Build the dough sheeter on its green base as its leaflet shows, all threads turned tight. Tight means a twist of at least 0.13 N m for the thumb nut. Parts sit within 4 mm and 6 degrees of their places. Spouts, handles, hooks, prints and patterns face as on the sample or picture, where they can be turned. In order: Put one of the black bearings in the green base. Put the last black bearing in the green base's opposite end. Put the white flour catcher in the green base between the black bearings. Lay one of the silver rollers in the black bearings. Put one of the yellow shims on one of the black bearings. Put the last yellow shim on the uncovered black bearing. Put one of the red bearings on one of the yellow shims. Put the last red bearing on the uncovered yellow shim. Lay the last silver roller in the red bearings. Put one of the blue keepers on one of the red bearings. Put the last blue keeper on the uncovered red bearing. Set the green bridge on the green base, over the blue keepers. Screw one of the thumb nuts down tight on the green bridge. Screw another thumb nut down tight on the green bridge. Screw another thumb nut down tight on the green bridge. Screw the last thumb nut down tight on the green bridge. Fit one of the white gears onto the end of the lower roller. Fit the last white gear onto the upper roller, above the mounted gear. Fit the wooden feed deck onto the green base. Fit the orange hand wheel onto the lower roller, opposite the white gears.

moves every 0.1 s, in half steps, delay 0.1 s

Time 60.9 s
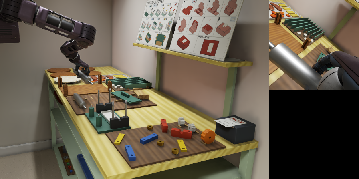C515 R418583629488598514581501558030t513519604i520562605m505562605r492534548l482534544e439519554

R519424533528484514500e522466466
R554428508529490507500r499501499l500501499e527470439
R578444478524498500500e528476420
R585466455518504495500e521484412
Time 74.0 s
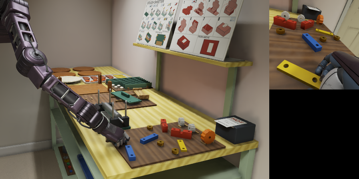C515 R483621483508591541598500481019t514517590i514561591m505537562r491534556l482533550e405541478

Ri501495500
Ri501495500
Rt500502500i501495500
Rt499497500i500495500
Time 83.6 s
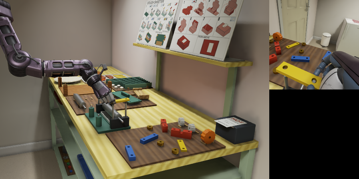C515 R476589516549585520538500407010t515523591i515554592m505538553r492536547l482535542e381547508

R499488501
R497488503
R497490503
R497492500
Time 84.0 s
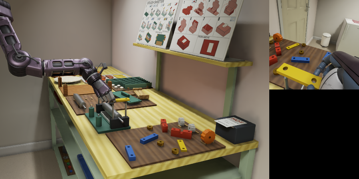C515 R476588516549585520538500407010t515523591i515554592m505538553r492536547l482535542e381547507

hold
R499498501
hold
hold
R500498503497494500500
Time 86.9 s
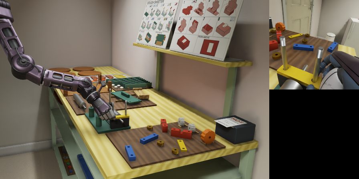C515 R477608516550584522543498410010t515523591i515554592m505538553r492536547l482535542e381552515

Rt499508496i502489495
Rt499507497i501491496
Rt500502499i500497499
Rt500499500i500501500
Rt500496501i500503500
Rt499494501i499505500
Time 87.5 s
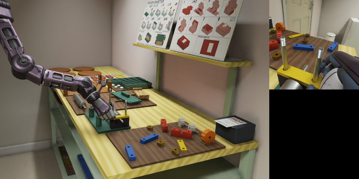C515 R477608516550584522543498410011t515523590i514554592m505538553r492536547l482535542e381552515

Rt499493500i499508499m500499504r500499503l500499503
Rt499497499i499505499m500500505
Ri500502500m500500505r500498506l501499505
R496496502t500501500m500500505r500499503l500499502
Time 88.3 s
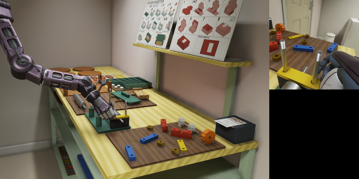C515 R477606516550584522543498410020t514517591i514562592m505537561r492534552l482533547e380551513

R499414501r500500502l500500501e501474463
R500416503l500500501e504472466
R500434503l500500501e504478477
R500458503l501500502e503486487
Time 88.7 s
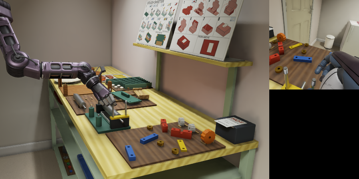C515 R476589516550584522543498410019t514517591i514561592m505537562r492534555l482533548e380547506

R500480503
hold
hold
B500498500
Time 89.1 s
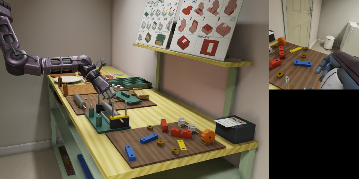C515 R477584516550584522543498410019t514517591i514561592m505537562r492534555l482533550e380545504

B499494500
R499500501 B498488500
B497481500
B496474500
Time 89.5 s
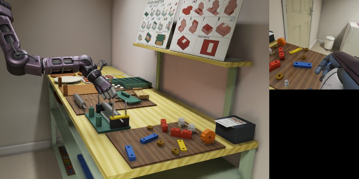C515 R479583514550584522543498410019t514517591i514561592m505537562r492534555l482533550e382545503

B496468500
R500500500 B495463500
B494458500
B493454500
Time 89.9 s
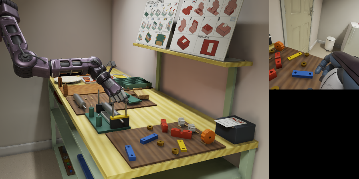C515 R491584505550584522543498410019t514517591i514561592m505537562r492534555l482533550e392545495

B493450499
B492446499
B492443500
B492443500
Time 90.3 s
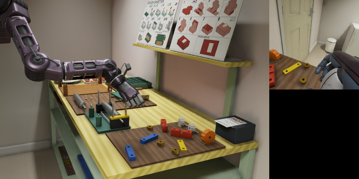C515 R508583491550584522543498410019t514517591i514561592m505537562r492534555l482533550e409545481

B492442500
B491440500
B491441500
B491443500
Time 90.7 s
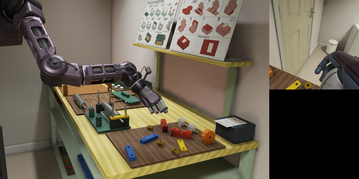C515 R528584475550584522543498410019t514517591i514561592m505537562r492534555l482533550e429545465

B492445500
B493448499
B493451499
B494455500
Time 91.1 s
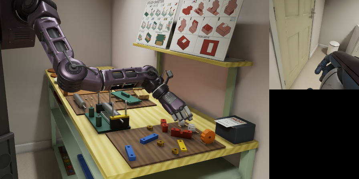C515 R546584459550584522543498410019t514517591i514561592m505537562r492534555l482533550e447545450

B494460500
B495466500
B496472500
B497477500
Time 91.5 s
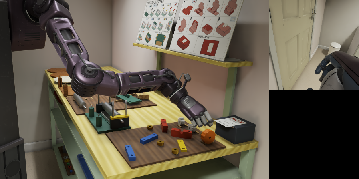C515 R559584449550584522543498410019t514517591i514561592m505537562r492534555l482533550e461545438

B497483500
B498490500
hold
hold
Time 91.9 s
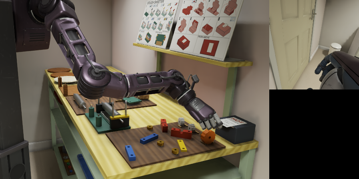C515 R564584445550584522543498410019t514517591i514561592m505537562r492534555l482533550e467545434

hold
hold
hold
hold
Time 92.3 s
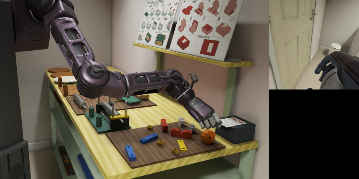C515 R563583445550584522543498410019t514517591i514561592m505537562r492534555l482533550e467545434

hold
hold
R494506510500494500500
R487518521500488500500
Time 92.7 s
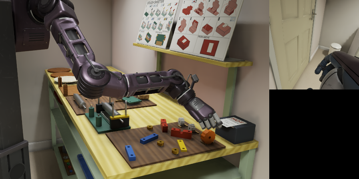C515 R564584445550584522543498410019t514517591i514561592m505537562r492534555l482533550e467545434

R477534535499476501500
R468548549497464503500
R463556558497450503500
R463560560497440503500e486486474
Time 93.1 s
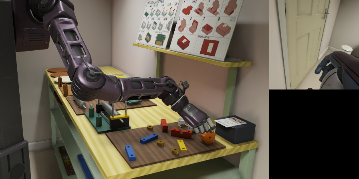C515 R558592454543585531561498421019t514517591i514561592m505537562r492534555l482533550e463547433

R466554553497436503500e502472470
R472548547497434503500e521458473
R477542544497434503500e543446479
R478538540497436503500
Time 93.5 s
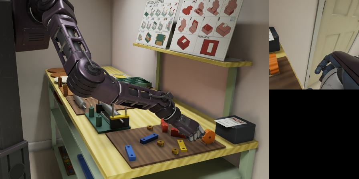C515 R551604465524586545590498457019t514517591i514561592m505537562r492534555l482533550e463542427

R481542537499438504500
R485542529499446504500
R493536517499464501500
R496526507497480500500
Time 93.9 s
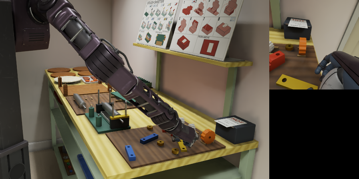C515 R547613472502587549600500496019t514517591i514561592m505537562r492534555l482533550e476531429

R496514504
hold
hold
hold
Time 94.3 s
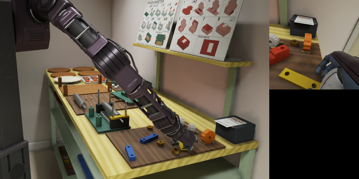C515 R546616472499588548600500502019t514517591i514561592m505537562r492534555l482533550e480531433

R499510501
R499520501
R497522503
R497520503501498501500
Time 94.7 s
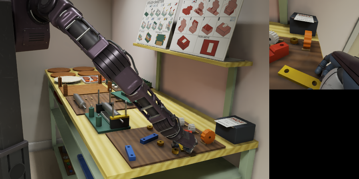C515 R547619472499588548600500502019t514517591i514561592m505537562r492534555l482533550e481532434

R497512503
R499502501500500500500
hold
hold
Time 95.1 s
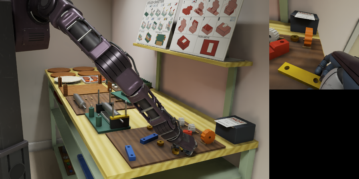C515 R547621472499587549600500502019t514517591i514561591m505537562r492534555l482533550e482534437

Rt500505500i500495500
hold
hold
Rt500503500i501495500
hold
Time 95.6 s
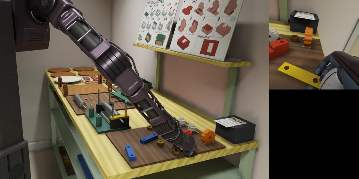C515 R547621472499587549600500502013t515521591i514556591m505536562r492534555l482533550e482534437

Rt499502500i500498500
Rt499503498i500496498l500500499
Rt500509497i501491496m500500497r500500498l500500498
R497498503t501513494i503487493
R497484503503500500500t501511496i502489495r500500497l500500498
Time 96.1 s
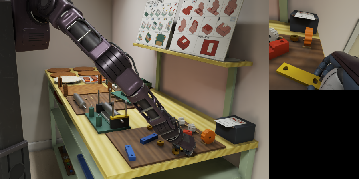C515 R547621472499587549600500502010t515523590i515554591m505537561r492534555l482533549e482534437

R495468506508498499500t501509496i502490495m500500497l501500498
R479454524510494501500t500504498i500494497r500500498
R459450546508486499500t500503498i500495497m500500497r500500498l500500498
R442456569506480500500t500504498i500494497m500500497r500500498l500500498
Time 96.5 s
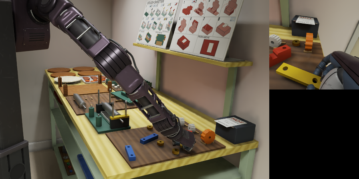C515 R545615475497585553600500504010t515523590i515554591m505537557r492534552l483533547e481530433

R432464584503476500500t500505497i501492496r500500498
R429468589500476500500t500507497i502491496m500500498r500500498l500500498
R432470589500476500500t500508496i502489495m500501498r499501498
R432468589501474501500t500510496i502488494
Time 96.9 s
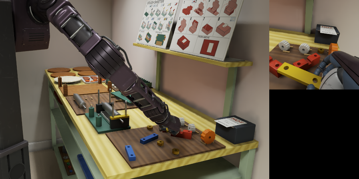C515 R532607490489584553598500520010t515523590i515554591m505537554r492534550l482533545e476529427

R430466588501474501500t500511495i502487493l500501499
R430464588500474500500t501511495r500501499e515494510
R433458585500476500500t501514494i503485493
R438444576501478501500r500501499l500501499
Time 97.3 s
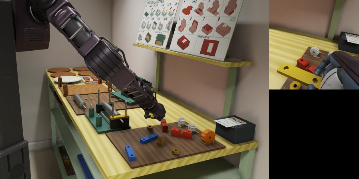C515 R517600509480584550593500537010t515523590i515554591m505538553r491535548l482534544e476529428

R445430569501478501500
R453424560500472500500
R460426555500464500500
R462454552500460503500
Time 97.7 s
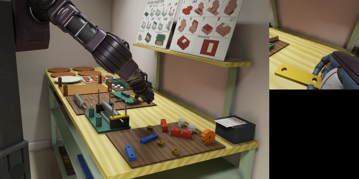C515 R505587523472584546585500553010t515523591i516554592m505538553r492536547l482535543e483524430

R465486549500460503500e553458552
R466500547500460500500e537486552
R465502549500458500500
R462502552500458500500
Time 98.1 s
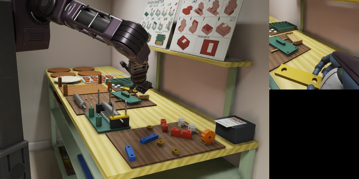C515 R497581533459584536566501575010t515523591i516554592m505538553r492536547l482535543e494515440

R460504558501456499500
R450506565500448500500t502512494i501486492
R440506577500438500500t502511495i501488493
R432504586501430501500t502509497i501490495
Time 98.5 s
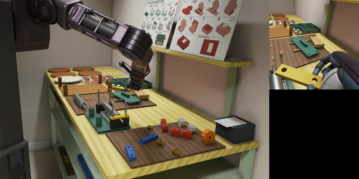C515 R488583544450584520538501593010t515523591i516554592m505538553r492536547l482535543e497521452

R429506589501428501500t501507497i501491496r500501499
R433506588501430499500t500509496i500490495
R437506580501434499500t500511496i501488494
R446504564500448500500t500512495i502487493
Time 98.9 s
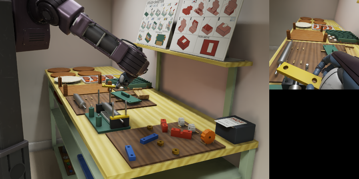C515 R474584562445584493487500599010t516523591i515554592m505538553r492536547l482535543e494536477

R463502542499464499500t501514494i503486492
R479500521500480497500t501514493
R491498508501492499500t501513494i503487493
Rt500508496i500491495m500500499
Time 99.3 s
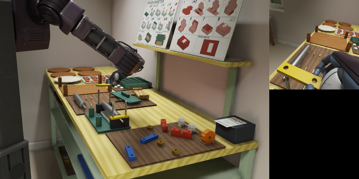C515 R466585571450584477459500591010t516523591i516554592m505538553r492536546l482535543e489539496

Rt500506498i499492496
hold
hold
hold
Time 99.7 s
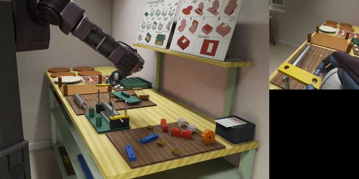C515 R466585572450584477459500591010t516523591i515554592m505538552r492536546l482535543e489539497

R497502497
hold
hold
hold
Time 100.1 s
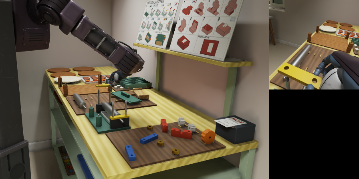C515 R466585571450584477459500591010t516523591i515554592m505538552r492536546l482535543e489539496

R496500499501498499500
R496504499504496496500
R497508500505496494500
R499510499505496494500
R497510500504496496500
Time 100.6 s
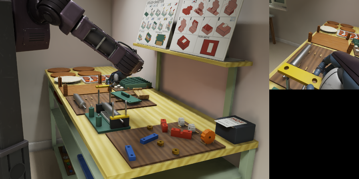C515 R466586571453585478457499590010t516523591i515554592m505538552r492536546l482535543e489539496

R497510500503496497500
R497510500
R497508500
R497506500
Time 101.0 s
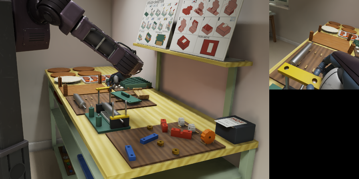C515 R466589571455587479455498589010t516523591i515554592m505538552r492536546l482535543e488540497

hold
hold
hold
R499512499
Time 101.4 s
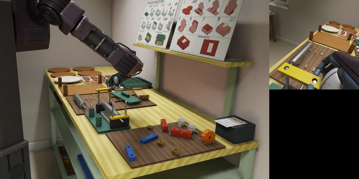C515 R466590571455587479455498589010t516523591i515554592m505538552r492536546l482535543e488540497

R499528499
R497540500
R497546500
R497548500
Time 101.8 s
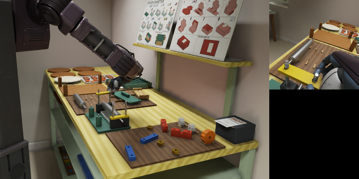C515 R466596571455587479455498589010t516523591i515553592m505538552r492536546l482535543e486542498

R497548500
R499540499500502500500t499506497
R497532500499502501500t499507497
R497522500499500504500t499506497
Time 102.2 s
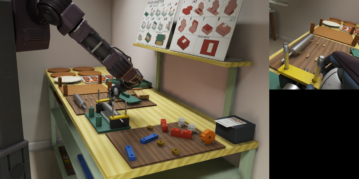C515 R466605571454586479455498589010t516523591i515554592m505538552r492536546l482535543e481545501

R497514500
R499508499499500501500
R499502499
Rt499507497
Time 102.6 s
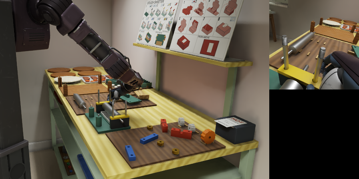C515 R466608571452585478455498589010t516523591i515554592m505538552r492536546l482535543e479546504

Rt499506498
Rt499504498i501494497
Rt500502499i501498499
Rt500499500i500501500
Rt500496500i500503500
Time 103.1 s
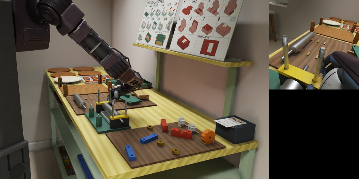C515 R466608571452585478455498589010t516523591i515554592m505538552r492536546l482535543e479546504

Rt499494500i499505500
Rt498492501i498508500m500499504r500499503l500499503
Rt498497500i499506500m500499507
Ri500503500m500499507r500498506l501498505
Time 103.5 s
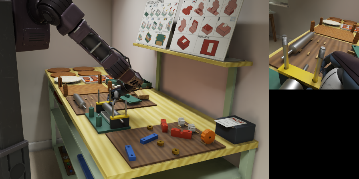C515 R466608571452585478455498589021t514516591i514561592m505537554r492536548l482535544e479546504

R497496500m500500505r500499503l500500503
R497484500m500500504r500498503l500500503
R500466500r500499503e520486486
R500438500e532478475
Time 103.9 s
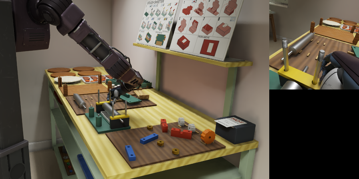C515 R466606571452585478455498589021t514516591i514563592m505536561r492534553l482534548e480546504

R499414499e539472468
R502404491500502497500r500501501l501499501e543468463
R515412484500504494500
R537452464501510487500r500500501
